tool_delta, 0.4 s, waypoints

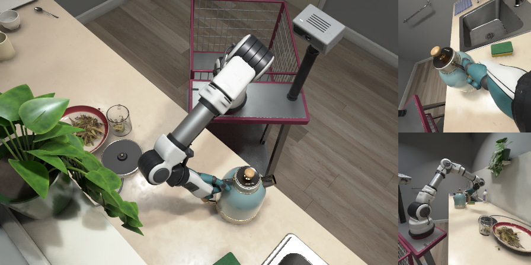R 94 929 446, 47 55 69, 52 45 -72, 0, tips 56 99 78, 22 56 87, 5 53 83, -12 63 96. Camera 1099, 4 84 54, 100 -5 0

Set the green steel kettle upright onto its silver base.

R501501499498503498500t499500500i500497496m500498495r500496497
